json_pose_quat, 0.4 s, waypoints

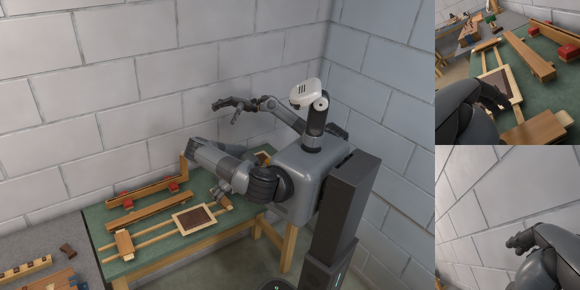R 523 -60 436, 11 92 -37, 95 2 32, 96, tips 17 -13 122, 29 106 123, 6 107 125, -18 107 121. L 435 31 72, 24 -5 -97, -18 -98 1, 79, tips 17 1 123, 28 -94 125, 6 -94 125, -17 -95 121. Base. Camera -375 874 1180, 58 -58 -58, -71 -71 0
{"right": {"position": [0.523, -0.060, 0.436], "rotation": [0.292, -0.512, -0.652, -0.477], "gripper": 0.096, "thumb": [0.017, -0.013, 0.122], "index": [0.029, 0.106, 0.123], "middle": [0.006, 0.107, 0.125], "ring": [-0.018, 0.107, 0.121]}, "left": {"position": [0.435, 0.031, 0.072], "rotation": [0.015, 0.988, -0.087, 0.123], "gripper": 0.079, "thumb": [0.017, 0.001, 0.123], "index": [0.028, -0.094, 0.125], "middle": [0.006, -0.094, 0.125], "ring": [-0.017, -0.095, 0.121]}, "base": [0.000, 0.000, 0.000]}

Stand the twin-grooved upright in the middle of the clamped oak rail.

{"right": {"position": [0.525, -0.063, 0.433], "rotation": [0.295, -0.516, -0.646, -0.479], "thumb": [0.017, -0.012, 0.122], "index": [0.029, 0.105, 0.124], "middle": [0.006, 0.105, 0.125], "ring": [-0.018, 0.105, 0.121]}, "left": {"position": [0.433, 0.032, 0.069], "rotation": [0.013, 0.989, -0.089, 0.119], "gripper": 0.077, "thumb": [0.017, -0.001, 0.123], "index": [0.028, -0.093, 0.125], "middle": [0.006, -0.093, 0.125], "ring": [-0.017, -0.094, 0.121]}}
